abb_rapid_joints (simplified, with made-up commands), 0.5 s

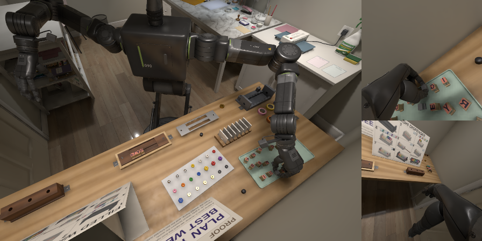R joints 57 114 -34 131 98 -64 29, 317 -398 242, 0 0 -100, 100 0 0, 96, tips 15 -12 123, 21 106 124, 4 106 125, -13 107 122, -28 104 102. L joints 101 89 -112 98 53 -52 61, 440 579 37, 3 2 -100, -80 -59 -4, 3, tips 15 -33 125, 16 -58 126, 6 -44 69, -10 -40 61, -21 -40 55. Torso joints 277. Base. Camera 721 218 694, -58 -9 -81, -15 99 0
T_ROB_R: MoveAbsJ [56.6,113.7,-33.6,130.9,98.4,-64.1,28.6], v10, fine, tool0;
T_ROB_R: g_MoveTo 96.0;
T_ROB_R: Set_thumb [14.9,-12.1,123.1];
T_ROB_R: Set_index [21.1,105.7,124.2];
T_ROB_R: Set_middle [4.0,106.4,125.3];
T_ROB_R: Set_ring [-12.5,106.7,121.6];
T_ROB_R: Set_little [-28.1,104.4,102.2];
T_ROB_L: MoveAbsJ [100.6,89.1,-111.6,97.8,53.5,-52.0,61.3], v10, fine, tool0;
T_ROB_L: g_MoveTo 2.9;
T_ROB_L: Set_thumb [15.0,-33.3,124.6];
T_ROB_L: Set_index [15.7,-58.2,125.7];
T_ROB_L: Set_middle [6.4,-44.1,68.9];
T_ROB_L: Set_ring [-9.5,-40.1,61.0];
T_ROB_L: Set_little [-20.5,-39.6,54.9];
Set_torso [277.0];
Set_base [0.0,0.0,0.0];

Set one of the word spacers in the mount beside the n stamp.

T_ROB_R: Set_thumb [14.9,-12.0,123.1];
T_ROB_R: Set_index [21.1,105.6,124.2];
T_ROB_R: Set_ring [-12.6,106.7,121.6];
T_ROB_L: MoveAbsJ [104.5,87.6,-103.2,110.9,55.6,-70.7,66.2], v200, fine, tool0;
T_ROB_L: g_MoveTo 0.0;
T_ROB_L: Set_thumb [16.1,-45.8,121.0];
T_ROB_L: Set_index [17.7,-45.9,121.6];
T_ROB_L: Set_middle [6.5,-44.2,65.4];
T_ROB_L: Set_ring [-9.5,-40.6,57.5];
T_ROB_L: Set_little [-20.8,-40.1,52.6];
Set_base [0.0,0.1,0.0];
